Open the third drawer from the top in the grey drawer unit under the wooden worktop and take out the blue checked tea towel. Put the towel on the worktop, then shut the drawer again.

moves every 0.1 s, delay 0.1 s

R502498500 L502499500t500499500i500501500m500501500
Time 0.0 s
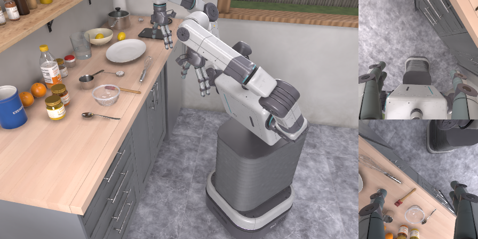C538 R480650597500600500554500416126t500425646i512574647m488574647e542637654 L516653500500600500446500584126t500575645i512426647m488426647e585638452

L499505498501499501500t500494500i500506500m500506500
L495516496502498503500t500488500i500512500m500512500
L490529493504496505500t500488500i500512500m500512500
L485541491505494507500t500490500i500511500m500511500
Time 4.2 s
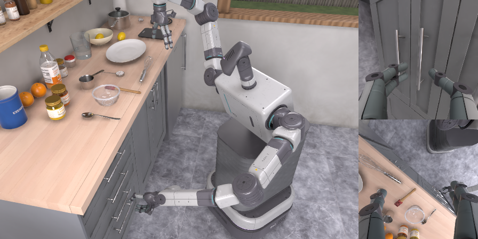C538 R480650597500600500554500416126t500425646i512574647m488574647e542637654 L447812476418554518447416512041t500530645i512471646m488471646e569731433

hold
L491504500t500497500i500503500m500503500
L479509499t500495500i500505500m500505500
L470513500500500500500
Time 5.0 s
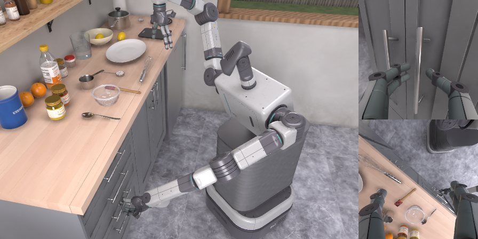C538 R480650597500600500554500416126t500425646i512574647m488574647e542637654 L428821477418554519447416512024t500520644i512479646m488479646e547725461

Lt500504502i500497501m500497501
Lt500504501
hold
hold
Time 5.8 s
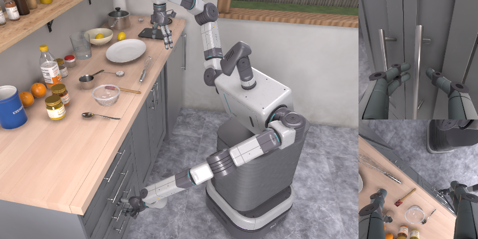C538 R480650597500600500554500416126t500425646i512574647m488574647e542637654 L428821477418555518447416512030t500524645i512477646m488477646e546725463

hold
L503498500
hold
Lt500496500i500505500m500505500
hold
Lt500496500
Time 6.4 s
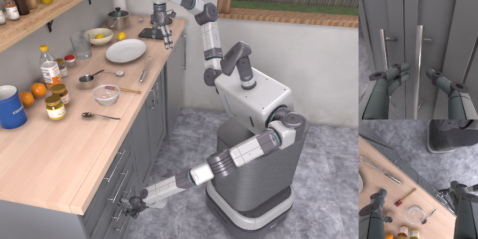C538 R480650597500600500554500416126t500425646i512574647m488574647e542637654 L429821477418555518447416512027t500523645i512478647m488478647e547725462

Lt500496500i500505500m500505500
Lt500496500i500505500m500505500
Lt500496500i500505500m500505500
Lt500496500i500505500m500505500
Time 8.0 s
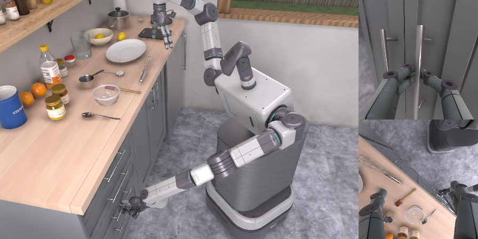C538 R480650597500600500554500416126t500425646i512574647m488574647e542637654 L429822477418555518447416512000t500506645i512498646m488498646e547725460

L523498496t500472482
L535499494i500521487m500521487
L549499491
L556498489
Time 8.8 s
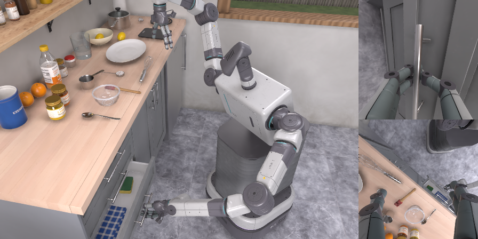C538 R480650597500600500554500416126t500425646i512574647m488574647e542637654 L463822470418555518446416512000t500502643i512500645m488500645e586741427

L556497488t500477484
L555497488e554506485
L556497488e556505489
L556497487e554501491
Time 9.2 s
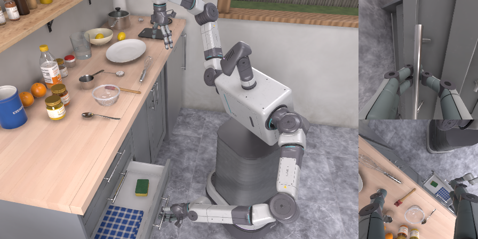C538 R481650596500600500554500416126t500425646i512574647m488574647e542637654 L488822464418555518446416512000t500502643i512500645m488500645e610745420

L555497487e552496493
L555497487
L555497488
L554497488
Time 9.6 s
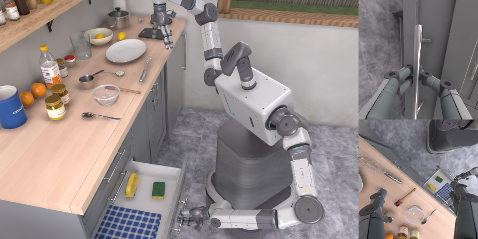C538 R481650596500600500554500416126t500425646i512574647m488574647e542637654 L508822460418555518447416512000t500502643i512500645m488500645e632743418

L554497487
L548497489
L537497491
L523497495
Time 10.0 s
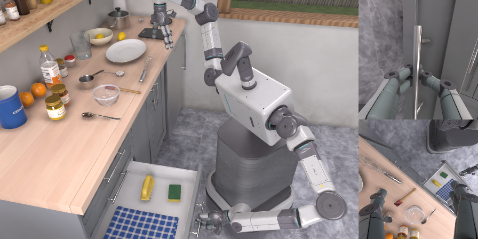C538 R481650596500600500554500416126t500425646i512574647m488574647e542637654 L528822455418555518447416512000t500502642i512500645m488500645e647735418

hold
L502497500
L500497500
Lt500478485
L502497500t500491495i500507496m500507496
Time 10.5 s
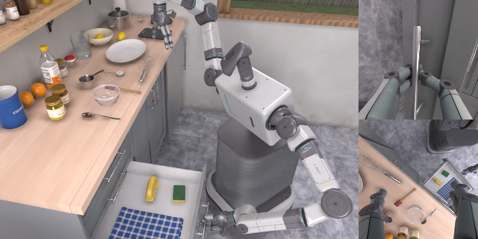C538 R481650596500600500554500416126t500425646i512574647m488574647e541637654 L529821455418554518447416512000t500501642i512500645m488500645e649734418

L503498500t500505502i500496501m500496501
L505498500t500508502i500493501m500493501
R501499501 L507498499t500513502i500489501m500489501
L507498500t500518502i500484501m500484501
L506499500t500520501i500480500m500479500
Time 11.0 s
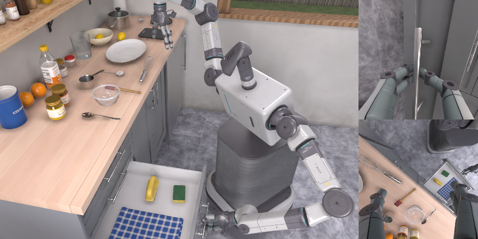C538 R481650596500600500554500416126t500425646i512574647m488574647e541637654 L531821454418554518447416512007t500513645i512489646m488489646e650732418

L508497499t500520501i500480500m500480500
L514492498t500519500i500480500m500480500
L519482495500499498500t500513500i500486500
L521471492500496494500t500507500
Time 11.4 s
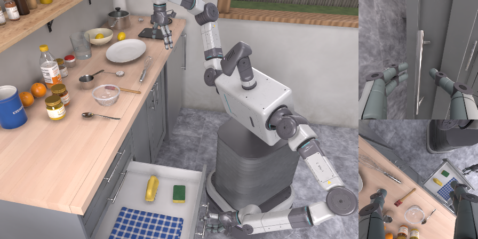C538 R481650596500600500554500416126t500425646i512574647m488574647e541637654 L536818452419555518446417511052t500536645i512467646m488467646e654727417

L515463489499494490500i500496500m500496500
L504462490499492486500
L495462491499491484500
L493461491500490483500
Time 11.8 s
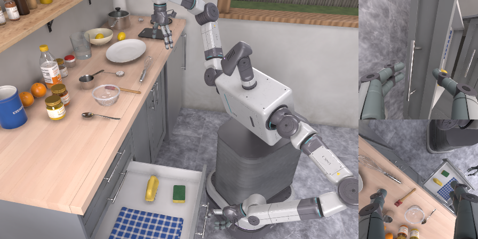C538 R481650596500600500554500416126t500425646i512574647m488574647e541637654 L539803447429570508430429505057t500538645i512464646m488463646e658715416

L493462489500491484500
L492462489499491484500
L486465490499492483500
L477470491499494482500
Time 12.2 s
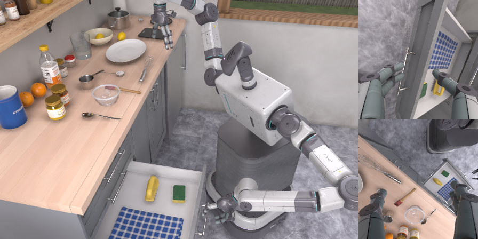C538 R481650596500600500554500416126t500425646i512574647m488574647e541637654 L534787442450587499414450495057t500538645i512463646m488463646e653715414

L466478495499497482500
L454488499498501483500
L448498503498504485500e419526498
L446506506498506488500
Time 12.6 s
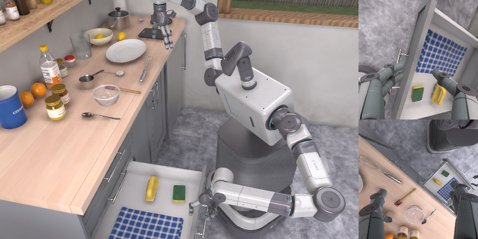C538 R480650596500600500554500416126t500425646i512574647m488574647e541637654 L518783442469595498405469497057t500538645i512463646m488463646e625727411

L446509507499507490500
L448511508499508491500
L446510508499508491500
L446511507499508491500
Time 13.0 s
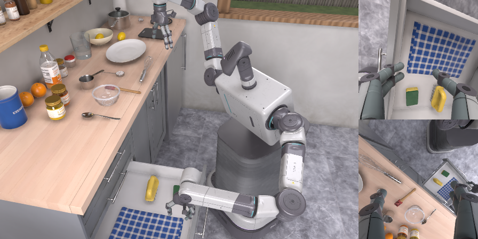C538 R480650597500600500554500416126t500425646i512574647m488574647e542637654 L492789445486599500402486510057t500538645i512463646m488463646e595732418

L448510506499508492500
L447511507499508492500
L454509506499506493500
L465507505499505494500
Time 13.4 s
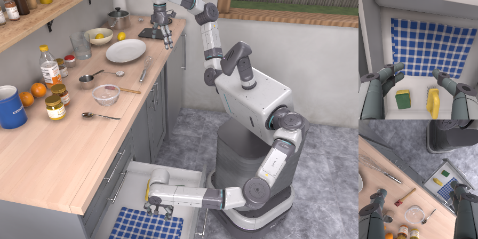C538 R480650597500600500554500416126t500425646i512574647m488574647e542637654 L474793448497600501402497519057t500538645i512463646m488463646e569730433

L479504502499503497500
hold
L500499499500500501500
hold
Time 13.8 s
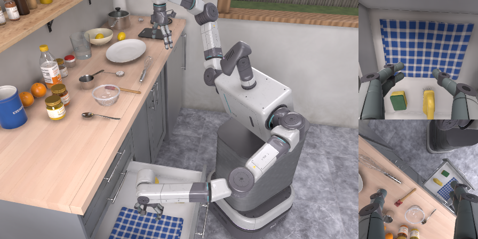C538 R481650597500600500554500416126t500425646i512574647m488574647e542637654 L468794449500600500402500522057t500538645i512463646m488463646e562728439

hold
hold
L501498499
L500498499
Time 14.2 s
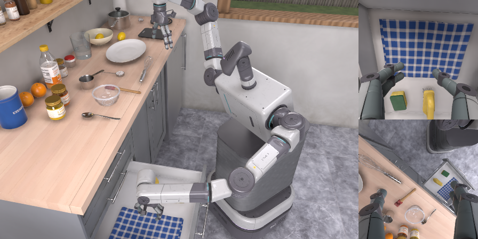C538 R480650597500600500554500416126t500425646i512574647m488574647e542637654 L468794449500600500402500522057t500538645i512463646m488463646e562728439

hold
L500498500
hold
hold
L502507500
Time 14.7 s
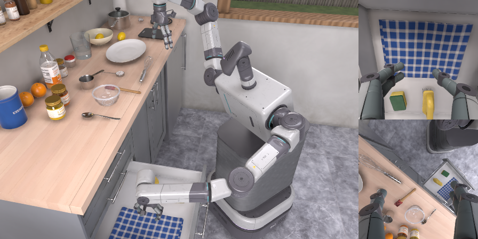C538 R480650597500600500554500416126t500425646i512574647m488574647e542637654 L467794448500600500402500522057t500538645i512463646m488463646e562728440

L502518500
L502532500
L501540500
L501545500
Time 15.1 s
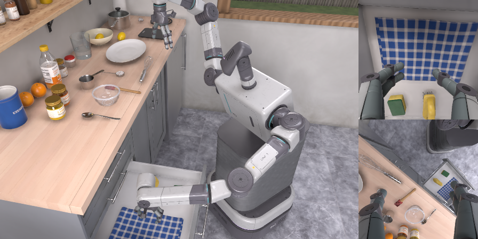C538 R480650597500600500554500416126t500425646i512574647m488574647e542637654 L468804449500600500402500522057t500538645i512463646m488463646e561733443

L501542500
L502534500
L502526500
L501517500
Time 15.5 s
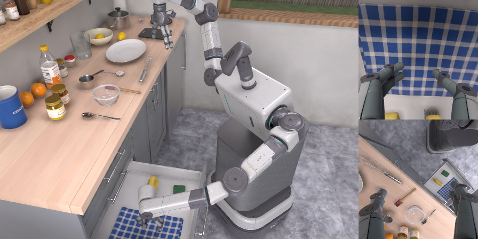C538 R480650597500600500554500416126t500425646i512574647m488574647e542637654 L468821448500600500402500522057t500538645i512463646m488463646e559738449

L501511500
L502504500
hold
L502502500
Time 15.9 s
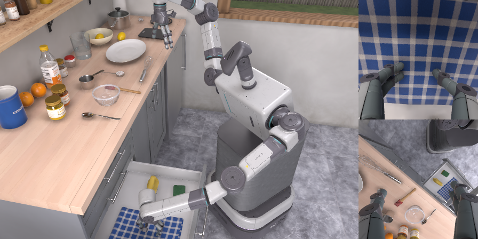C538 R481650597500600500554500416126t500425646i512574647m488574647e542637654 L467825448500600500402500522057t500538645i512463646m488463646e558738451

hold
Lm500500501
Lt500497500i500502501m500502501
Lt500495500i500505501m500505501
Lm500505500
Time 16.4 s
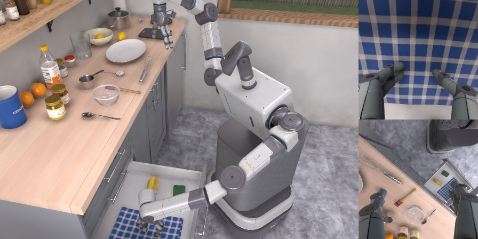C538 R481650597500600500554500416126t500425646i512574647m488574647e542637654 L467825448500600500402501522056t500536646i512464647m488463647e557738451

Lt500495500i500505500m500505500
Lt500495500i500505500m500505500
Lt500495500i500505500m500505500
Lt500495500i500505500m500505500
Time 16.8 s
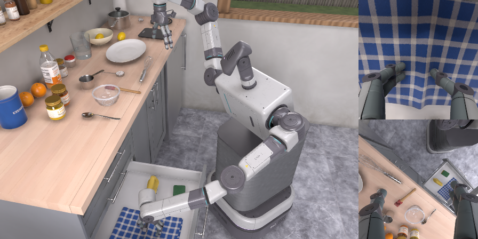C538 R481650597500600500554500416126t500425646i512574647m488574647e542637654 L467825448501600500402501522048t500532646i512467647m488467647e557738451

Lt500495500i500505500m500505500
Lt500495500i500505500m500505500
Lt500494500i500505500m500505500
Lt500494500i500505500m500505500
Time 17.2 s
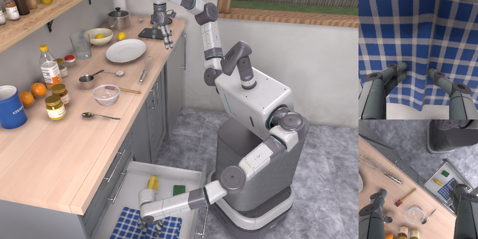C538 R481650597500600500554500416126t500425646i512574647m488574647e542637654 L467825448500600500402500522040t500527646i512470646m488470646e557738451

Lt500494500i500505500m500505500
Lt500494499i500505500m500505500
Lt500494499i500505500m500505500
Lt500494499i500505500m500505500
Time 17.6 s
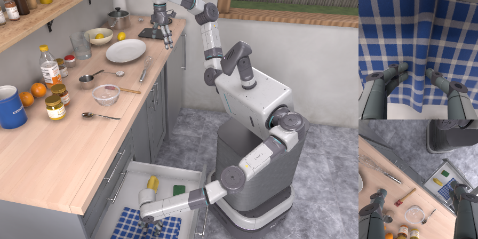C538 R481650597500600500554500416126t500425646i512574647m488574647e542637654 L467825448500600500402500522032t500522646i512472646m488473646e558738451

Lt500495500i500505500m500505500
Lt500495500i500505500m500505500
Lt500495500i500505500m500505500
Lt500495500
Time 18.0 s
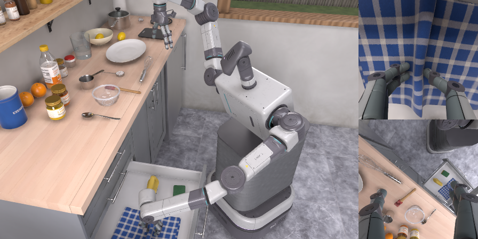C538 R481650597500600500554500416126t500425646i512574647m488574647e542637654 L467825448500600500402500522024t500518646i512476646m488476646e557738451

Lt500494500i500505500m500505500
Lt500494500i500505500m500505500
Lt500494499
Lt500493499i500505500m500505500
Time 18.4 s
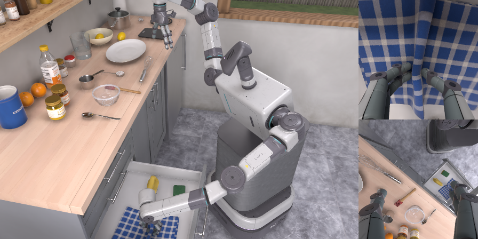C538 R481650597500600500554500416126t500425646i512574647m488574647e542637654 L467825448500600500402500522017t500513646i512479647m488480647e558738451

Li500505500m500505500
Lt500496500i500505500
Lt500500499i500506500m500506500
Lt500498499i500501499m500501499
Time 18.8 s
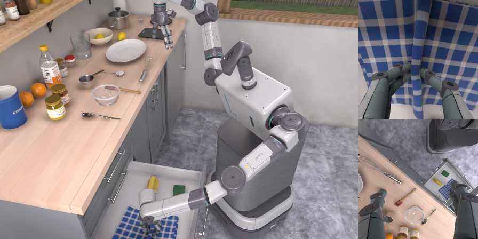C538 R481650597500600500554500416126t500425646i512574647m488574647e542637654 L467825448500600500402500522013t500511646i512480647m488481647e558738451

Lt500486494i500510497m500510497
Lt500475487i500518493m500518493
Lt500468480i500525489m500525489
Lt500473482
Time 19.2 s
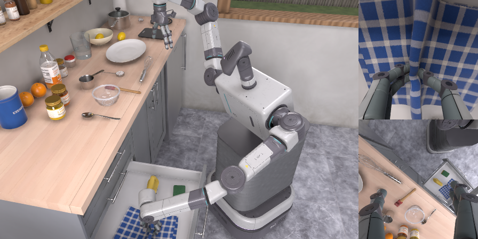C538 R480650597500600500554500416126t500425646i512574647m488574647e542637654 L467825448500600500402500522002t500503643i512484645m488485646e558738451

Lt500476484i500521491
L502501501
L502500501
hold
L502499500
L502497500
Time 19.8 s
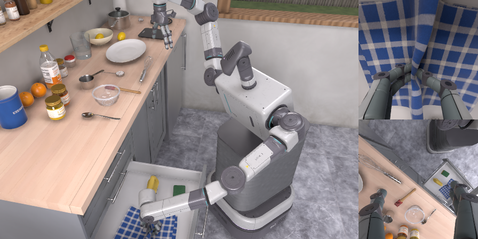C538 R480650597500600500554500416126t500425646i512574647m488574647e542637654 L467825448500600500402500522001t500503643i512485645m488485645e558738451

L502490501
L502480501
L502466500
L502455499
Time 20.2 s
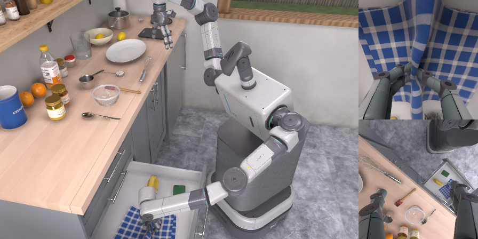C538 R480650597500600500554500416126t500425646i512574647m488574647e542637654 L468818448500600500402500522001t500503643i512485645m488485645e560736446

L501448500
L501447500
L501447500
L501449500
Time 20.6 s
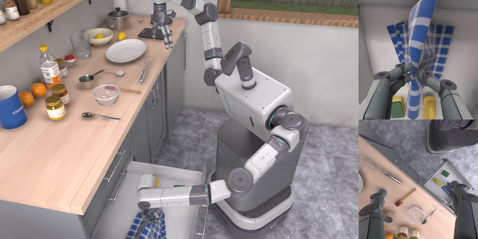C538 R480650597500600500554500416126t500425646i512574647m488574647e542637654 L467796448500600500402500522001t500503643i512485645m488485645e562728440

L501459501
L502470500
L502484500
hold
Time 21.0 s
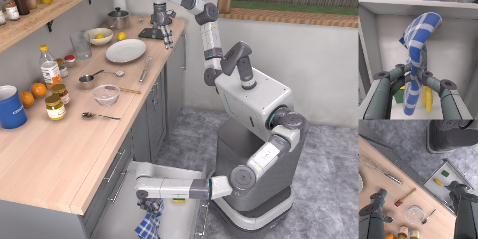C538 R480650597500600500554500416126t500425646i512574647m488574647e542637654 L468783448500600500402500522001t500503643i512485645m488485645e562723437

hold
hold
hold
hold
